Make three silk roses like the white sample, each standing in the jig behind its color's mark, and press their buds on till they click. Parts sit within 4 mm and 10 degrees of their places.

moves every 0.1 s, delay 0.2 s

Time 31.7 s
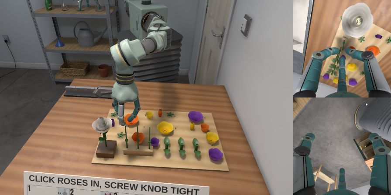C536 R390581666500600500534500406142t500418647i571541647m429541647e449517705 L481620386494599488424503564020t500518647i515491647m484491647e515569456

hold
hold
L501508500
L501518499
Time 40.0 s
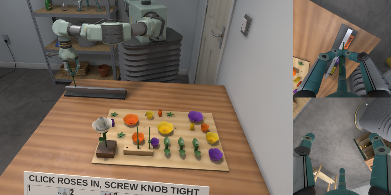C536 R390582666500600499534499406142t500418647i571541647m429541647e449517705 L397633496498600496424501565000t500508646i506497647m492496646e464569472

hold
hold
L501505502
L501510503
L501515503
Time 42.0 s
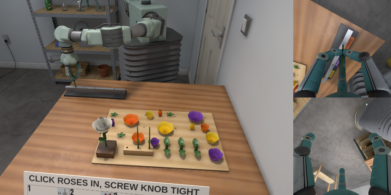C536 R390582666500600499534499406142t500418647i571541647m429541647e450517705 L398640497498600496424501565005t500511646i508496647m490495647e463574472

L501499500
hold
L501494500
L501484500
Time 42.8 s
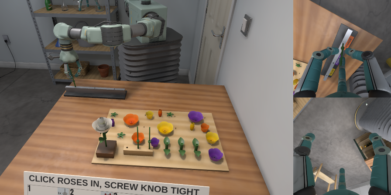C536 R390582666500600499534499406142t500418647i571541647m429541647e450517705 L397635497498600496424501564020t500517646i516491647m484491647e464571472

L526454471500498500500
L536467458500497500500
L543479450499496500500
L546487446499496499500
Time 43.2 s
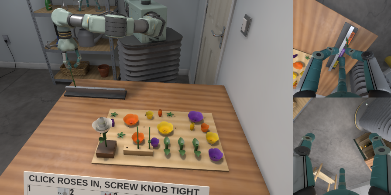C536 R390582666500600499534499406142t500418647i571541647m429541647e450517705 L402618492498600495423501564020t500517646i516491647m484491647e468562471

L547491446499495499500
L547493446499495499500
L547494446499495500500
L547495446498495500500
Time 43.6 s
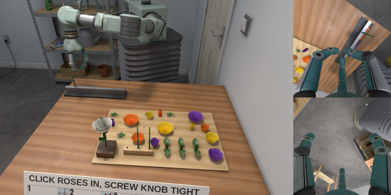C536 R390582666500600499534499406142t500418647i571541647m429541647e449517705 L416614475498600495420502560020t500517646i516491647m484491647e484559464

L547496446498495500500
L547497446498494499500
L547498446498494499500
L547499446498494499500
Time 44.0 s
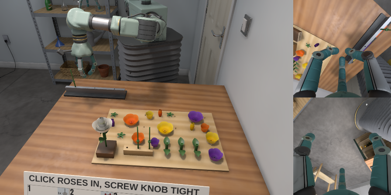C536 R390582666500600499534499406142t500418647i571541647m429541647e449517705 L431613457498600493417503555020t500517646i516491647m484491647e500561459

L546500446498494500500
L546500446498494500500
L547501446498494500500
L547501447498494500500
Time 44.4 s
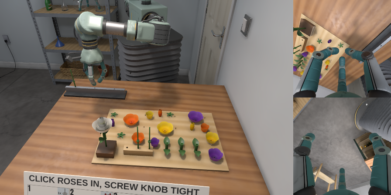C536 R390582666500600499534499406142t500418647i571541647m429541647e449517705 L446613440499600491413504550020t500517646i516491647m484491647e514564457

L547502447498494500500
L547502447498495500500
L547503446498495500500
L546503446498495500500
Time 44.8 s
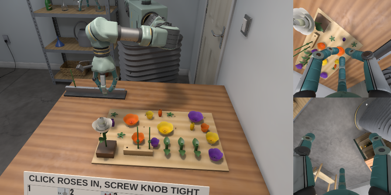C536 R390581666500600500534500406142t500418647i571541647m429541647e449517705 L461614422500599490410504544020t500517646i516491647m484491647e523569457

L546505447498495499500
L546505447498495499500
L546507448
L544509450498497500500
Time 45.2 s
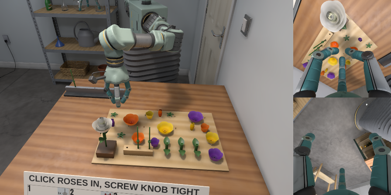C536 R390581666500600500534500406142t500418647i571541647m429541647e449517705 L475615405500599489408504539020t500517646i516491647m484491647e527571457

L538510458498497500500
L529511468
L519509480
L509505490
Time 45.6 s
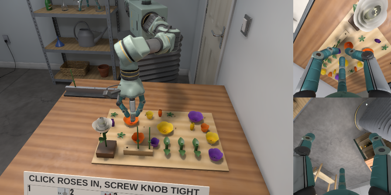C536 R390581666500600500534500406142t500418647i571541647m429541647e449517705 L489619389501599488406505535020t500517646i516491647m484491647e524571457

hold
hold
hold
hold
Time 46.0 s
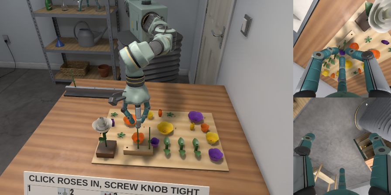C536 R390581666500600500534500406142t500418647i571541647m429541647e449517705 L492621385501599487406505534020t500517646i516491647m484491647e521571456

hold
hold
L500498503
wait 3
L501498502
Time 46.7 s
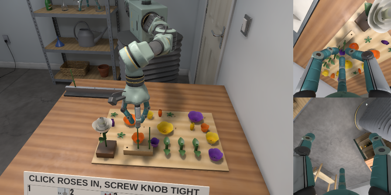C536 R390581666500600500534500406142t500418647i571541647m429541647e449517705 L492621385501599487406506534020t500517646i516491647m484491647e521571456

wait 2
L501507502
L502517503
L502528503
L501535502
L501537502
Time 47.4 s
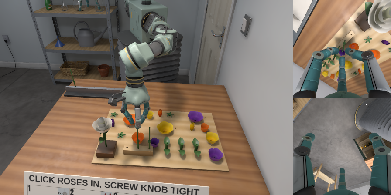C536 R390581666500600500534500406142t500418647i571541647m429541647e449517705 L492623385501599487406506534020t500517646i516491647m484491647e522572456

L501536502
L501529502
L501521502
L501512501
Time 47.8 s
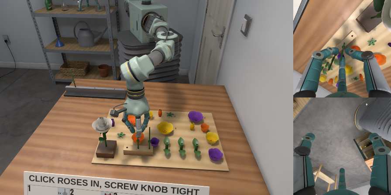C536 R390581666500600500534500406142t500418647i571541647m429541647e449517705 L493634385501599487406506534020t500517646i516491647m484491647e524577456

hold
hold
hold
hold
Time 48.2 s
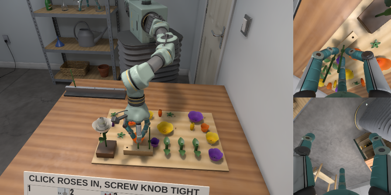C536 R390581666500600500534500406142t500418647i571541647m429541647e449517705 L493641385501599487406506534020t500517646i516491647m484491647e524579456

Lt500496500i495503500m504502500
hold
Lt500496500m504502500
Lt500496500i495503499m505503500
Lt500496500i495503499
